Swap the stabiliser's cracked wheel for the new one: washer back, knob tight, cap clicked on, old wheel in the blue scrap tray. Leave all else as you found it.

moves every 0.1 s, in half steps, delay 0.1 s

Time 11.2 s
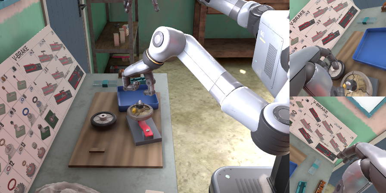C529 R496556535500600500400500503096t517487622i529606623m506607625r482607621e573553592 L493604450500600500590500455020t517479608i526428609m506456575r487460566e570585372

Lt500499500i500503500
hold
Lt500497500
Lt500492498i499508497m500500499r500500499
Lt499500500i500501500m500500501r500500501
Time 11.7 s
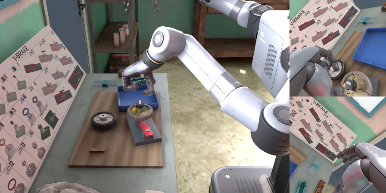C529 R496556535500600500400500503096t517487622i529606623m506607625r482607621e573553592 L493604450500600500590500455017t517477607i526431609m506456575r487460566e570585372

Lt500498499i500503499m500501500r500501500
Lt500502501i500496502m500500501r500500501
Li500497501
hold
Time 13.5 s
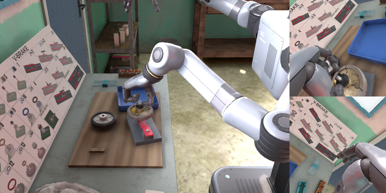C529 R496556535500600500400500503096t517487622i529606623m506607625r482607621e573553592 L493615450500600500590500455014t517475607i526433609m506456575r487460567e572589372

Lt500501500i499505500
Lt500503500i499505500
Li500503500
Lt501496499i500504498m500500499r500500499
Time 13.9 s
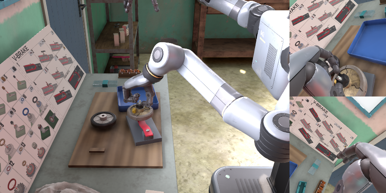C529 R496556535500600500400500503096t517487622i529606623m506607625r482607621e573553592 L493615450500600500590500455011t517475608i525438610m506456575r487460567e572589372

Lt501487495i499511493m500500497r500500497
Lt503479491i499518487
Lt503480490i499521485m500500497r500500497
R502498498 Lt502482492i498522485m500500497r500500497
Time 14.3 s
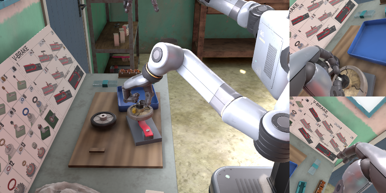C529 R496556535500600500400500503096t517487622i529606623m506607625r482607621e573553592 L493615450500600500590500455003t518467605i525439609m506456573r487460564e572589372

Lt503481491m500500497r500500497
Lt503482491m500500497r500500497
Lm500500497r500500497
Li498523483m500500497
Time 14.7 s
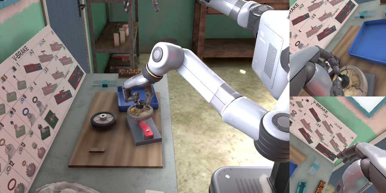C529 R496556535500600500400500503096t517487622i529606623m506607625r482607621e573553592 L493615450500600500590500456002t518466606i525439610m506456569r487459561e572589372

Lm500500497r500499497
Lm500500497
Lm500500497r500499498
Lm500499498r500499499
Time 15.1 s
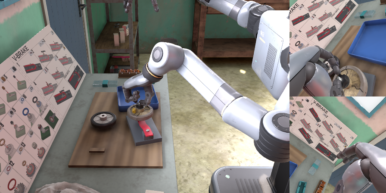C529 R496556535500600500400500503096t517487622i529606623m506607625r482607621e573553592 L493615450500600500590500456002t518465606i525439610m506456565r487459558e572589372

Lr500499499
Lm500499499r500499499
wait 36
L502498498
L502496498
L502494498
L502490498
L502486498
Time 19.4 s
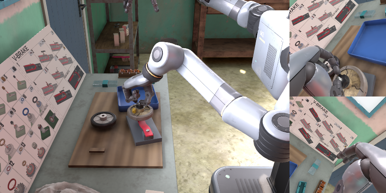C529 R496556535500600500400500503096t517487622i529606623m506607625r482607621e573553592 L493615450500600500590500456002t518465606i525439610m506455563r486457556e572589372

L502482498
L502478498
L500476500t504479488i499519488
L500470500t504479487
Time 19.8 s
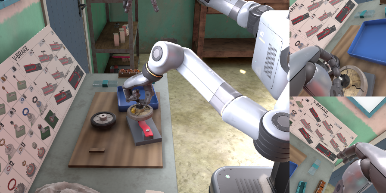C529 R496556535500600500400500503096t517487622i529606623m506607625r482607621e573553591 L493614450501600500590499456000t517464607i525446606m506455563r486457556e571588372

L504476502t504482490i498517489
R502500502 L502486502i499518488
L498490502t505482490i499518487
L500492500t507482489i499518487
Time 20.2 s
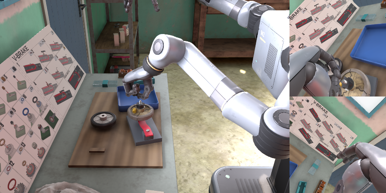C529 R496556535500600500400500503096t517487622i529606623m506607625r482607621e573553592 L493609450500600500590500455000t515457604i524453606m506455563r486457556e571587372

Lt507483491i499515489
Lt506487495i499511493m500500501r500500501
Lt505494498i500505497m500501502r500501502
L500500500t503506504i501493504m500501501r500500501
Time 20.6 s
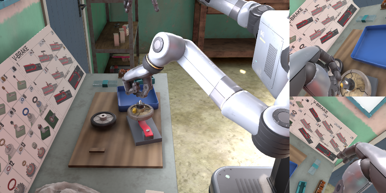C529 R497556535500600500400500503096t517487622i529606623m506607625r482607621e573553592 L493608450500600500590500455000t514454603i524456605m506455563r486457556e571587372

Li501493503m500501504r500501504
Lt503505502i501494502m500501506r500501505
Lt503498498i500501498m500500502r500501501
Lt502498499i500502499m500500497r500499497
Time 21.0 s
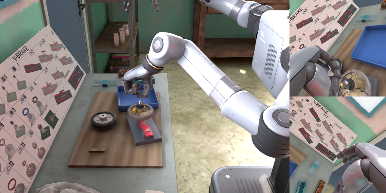C529 R496556535500600500400500503096t517487622i529606623m506607625r482607621e573553592 L493608450500600500590500455000t515459607i524448609m506456569r487459561e570587372

L500496500500508500500t501500500i500500499m500500497r500499497
L500488500500520500500t500509501i501490501m500501502r500501502
L496486498500526500500t500517501i502482501m500500506r500501505
L490488495500528500500t500518502i502482501m500500506r500501506
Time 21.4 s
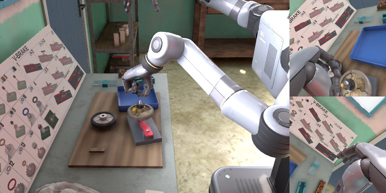C529 R496556535500600500400500503096t517487622i529606623m506607625r482607621e573553592 L493606450500600500585500447000t516463607i525444608m506457568r487459560e570586372

L486492493502530500500m500499506r500500506
L482498491502530500500t501505500i500496500r500501504
L482500491500530500500t501501499
L486500493500530500500m500500501
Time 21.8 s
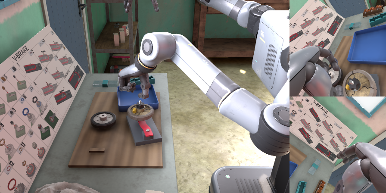C529 R496556535500600500400500503096t517487622i529606623m506607625r482607621e573553592 L490605448500600500571500430018t516478608i526430609m506456574r487460566e569585373

L492500496500522500500
Lt501499500i500501500
hold
hold
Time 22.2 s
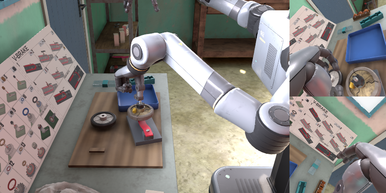C529 R496556535500600500400500503096t517487622i529606623m506607625r482607621e573553592 L488605448500600500561500421017t517477607i526431609m506456575r487460567e568586374

hold
Lt500500502i500499503
Lt500506509i501491511
Lt499520515i502477516
Lt500529513i503469511
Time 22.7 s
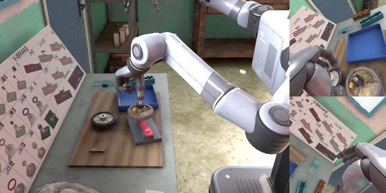C529 R496556535500600500400500503096t517487622i529606623m506607625r482607621e573553592 L488605448500600500562500421023t517480613i526425617m506456575r487460567e568586374

Lt500528506i502475503
hold
Lt500509498
Li500498500
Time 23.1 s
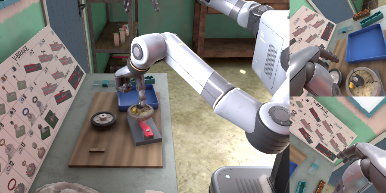C529 R496556535500600500400500503096t517487622i529606623m506607625r482607621e573553592 L488605448500600500562500421068t517511623i529396624m506456575r487460567e568586374

hold
Lt500491501i499509501
Lt500485502i498515502
Lt500483502i499515501
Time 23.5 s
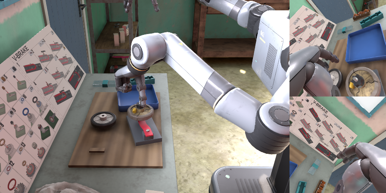C529 R496556535500600500400500503096t517487622i529606623m506607625r482607621e573553592 L488605448500600500562500421059t517505623i528403625m506456575r487460567e568586374

Lt500486501i499512500
Lt500488500i499510500
Lt500489500i499511500
Lt500489500i499511500
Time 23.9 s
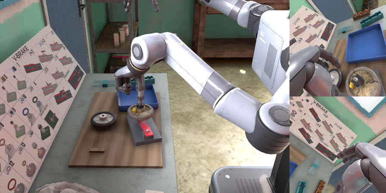C529 R496556535500600500400500503096t517487622i529606623m506607625r482607621e573553592 L488605448500600500562500421035t517489624i527418625m506456575r487460567e568586374

Lt500491500i499511500
Lt500493500i499512500
Lt500493500i499506500
Lt500499500
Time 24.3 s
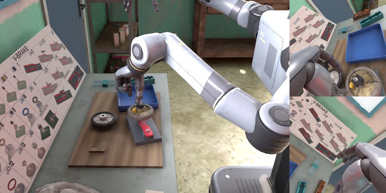C529 R496556535500600500400500503096t517487622i529606623m506607625r482607621e573553592 L488605448500600500562500421020t517480624i526430625m506456575r487460567e568586374

Lt501489497i499514496m500500498r500500499
Lt500498500i500502500m500501500r500499500
Lt500493498i499507498m500500499r500500499
Lt499504501i500494502m500500501r500500501
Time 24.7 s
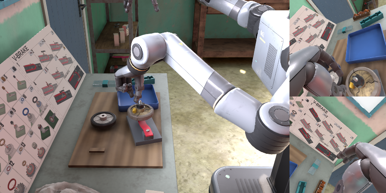C529 R496556535500600500400500503096t517487622i529606623m506607625r482607621e573553592 L488605448500600500562500421010t517473623i525437624m506457574r487460566e568586374

Lt500501501
hold
hold
Lt500499500
L500504500
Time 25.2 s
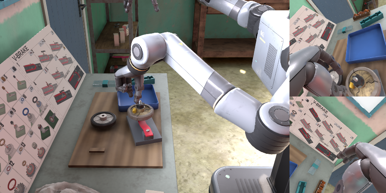C529 R496556535500600500400500503096t517487622i529606623m506607625r482607621e573553592 L488605448500600500562500421013t517474624i525433625m506456575r487460567e568586374

L500518500504500502500
L500532502506500504500
L500534500504500504500
L500530500502500504500
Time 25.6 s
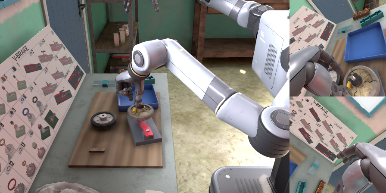C529 R496556535500600500400500503096t517487622i529606623m506607625r482607621e573553592 L488611448498600503562503421013t517474624i525433625m506456575r487460567e570588373

L500526500
L500522500
L502522500
L502518500
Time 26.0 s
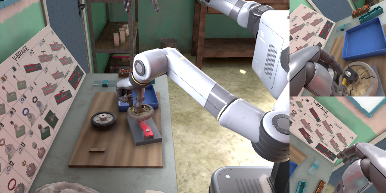C529 R496556535500600500400500503096t517487622i529606623m506607625r482607621e573553592 L488616448497600503562504421013t517474624i525433625m506456575r487460567e571591373

hold
hold
hold
hold
hold
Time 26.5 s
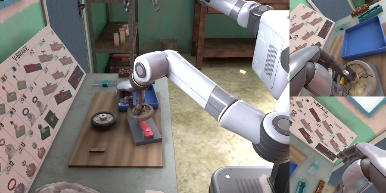C529 R497556535500600500400500503096t517487622i529606623m506607625r482607621e573553592 L488616448497600503562504421012t517474624i525433625m506456575r487460567e572591372

hold
L500504502t500497500i499505500
Lt500495500i499507500
Li499507500
L498506500t500494500i499507500
Lt500495500i499507500
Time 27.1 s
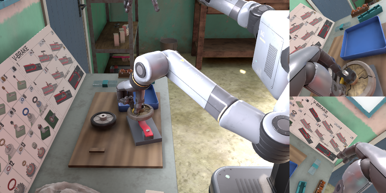C529 R497556535500600500400500503096t517487622i529606623m506607625r482607621e573553592 L488617448497600503562504421005t516470624i525440626m506456575r487460567e571591373

Lt500499500i499505499
Lt501496498i500507497m500500499r500500499
L500504498t501493498i499508496m500500497r500500497
Lt501492498
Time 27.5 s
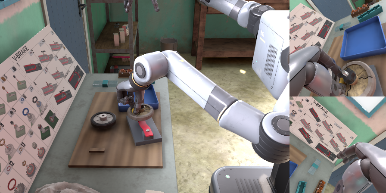C529 R497556535500600500400500503096t517487622i529606623m506607625r482607621e573553592 L488617448497600503562504421003t517469624i524443625m506456574r487460566e571591373

Lt501492498i500507498m500500497r500500497
Lm500500497r500500497
hold
Lt500493498m500500497r500500497
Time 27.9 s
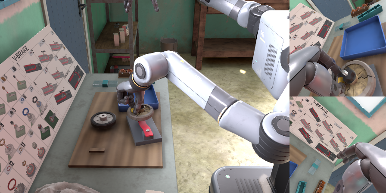C529 R497556535500600500400500503096t517487622i529606623m506607625r482607621e573553592 L488617448497600503562504421001t517468623i524444625m506456570r487460562e571591373

hold
L498498498m500500497r500500497
L496490498
L494480496
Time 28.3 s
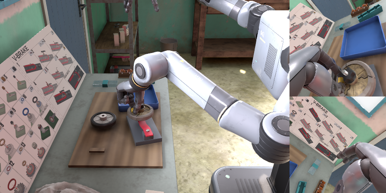C529 R497556535500600500400500503096t517487622i529606623m506607625r482607621e573553592 L488616448497600503562504421001t516467623i524444625m506456567r487460559e571591373

L494470492500502500500m500499498r500499499
L495464482500506500500
L496468456500518500500
L496478432500530498500
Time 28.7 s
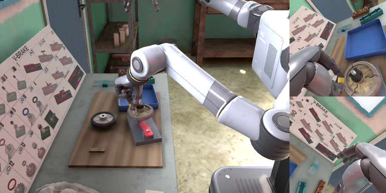C529 R496556535500600500400500503096t517487622i529606623m506607625r482607621e573553592 L487610443497600503557504418001t515467623i524444625m506455565r487459558e571588372

L493498413500534498500
L489516407500536500500
L489532409500536500500
L489542415500534498500t503493499r500499500
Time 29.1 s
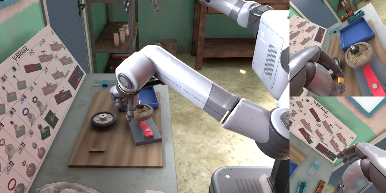C529 R496556535500600500400500503096t517487622i529606623m506607625r482607621e573553592 L485612424498600504533504406001t515467623i524444625m506455565r487459558e572587371

L492552433498532498500
L494560456498528500500
L497564478498516500500
L500560492498506500500
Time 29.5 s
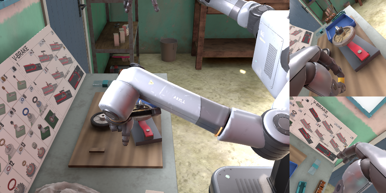C529 R496556535500600500400500503096t517487622i529606623m506607625r482607621e573553592 L483625413500600504515504401001t516467624i524444625m506455565r487458558e570591374

L500546500
L500530500e504504498
hold
hold
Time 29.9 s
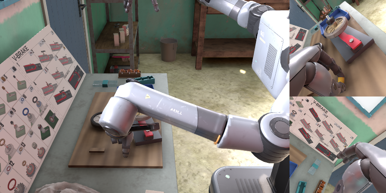C529 R497556535500600500400500503096t517487622i529606623m506607625r482607621e573553592 L483631413500600504514504401001t516467624i524444625m506455565r487458558e570592374

L500504500
hold
Lt501495498i500505498
L500502500t500498500i500502500
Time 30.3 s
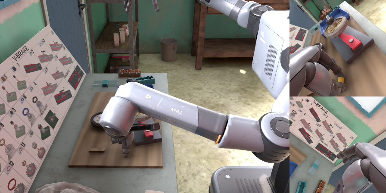C529 R497556535500600500400500503096t517487622i529606623m506607625r482607621e573553592 L483631413500600503514504401001t516467624i524444625m506455565r487458558e570592374

Lt500501500i500499500
L500500500t500501500i500499500
Lt500502500i500498500
Lt500503500i500497500
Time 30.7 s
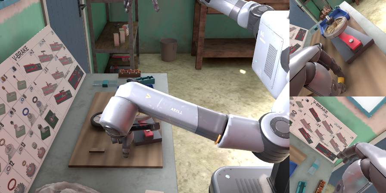C529 R497556535500600500400500503096t517487622i529606623m506607625r482607621e573553592 L483631413500600503514503401004t516469624i524443625m506455565r487458558e570592374

L500498498500498500500t501506500i501492500m500500502r500500501
L498482498502492498500t501510500i501488499m500501505r500501504
L498468498506478492500t501507500i501491500m500500506r500501505
L498470496515450481500t500502500m500500506r500501505
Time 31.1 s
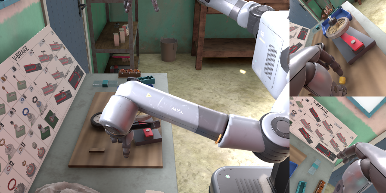C529 R496556535500600500400500503096t517487622i529606623m506607625r482607621e573553592 L483628413502600505522505403017t517477624i525432625m506456569r487459562e571591373

L499482490524424469500i500499500m500500505r500501505
L497492480528410464500
L500498472530408464500
L502502472528408464500m500500501e562484461
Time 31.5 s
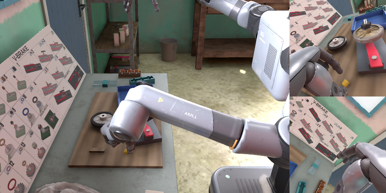C529 R496556535500600500400500503096t517487622i529606623m506607625r482607621e573553592 L483626410516594531576508436016t517476624i526431625m506456574r487460566e580591367

L503502476528408464500e560474463
L503504480528408464500e560466467
L503504484526414467500
L502502492517448481500
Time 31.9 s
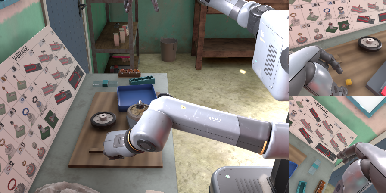C529 R496556535500600500400500503096t517487622i529606623m506607625r482607621e573553592 L483626406511583555599493490016t517476624i526431625m506456575r487460566e590587361

L502500498508482492500
hold
hold
L495510510498512502500
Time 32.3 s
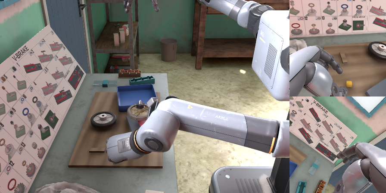C529 R496556535500600500400500503096t517487622i529606623m506607625r482607621e573553592 L483626406507579561599487505016t517476624i526431625m506456575r487460566e593584359

L493520520498524502500
L493524524500524502500
L495524520500518502500
L499520514500510500500
